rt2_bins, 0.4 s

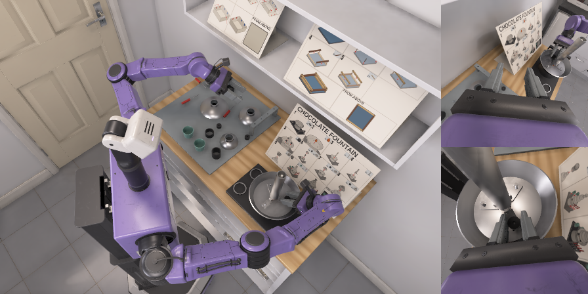R 577 -45 113, -46 55 -70, 77 64 -1, 29. L 471 341 337, 73 -43 -53, -51 -86 0, 47. Base. Camera 200 -489 1325, 12 52 -85, 98 -22 0

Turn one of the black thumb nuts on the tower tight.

0 136 112 128 128 128 128 178 128 128 128 128 128 128 129 128 128 128
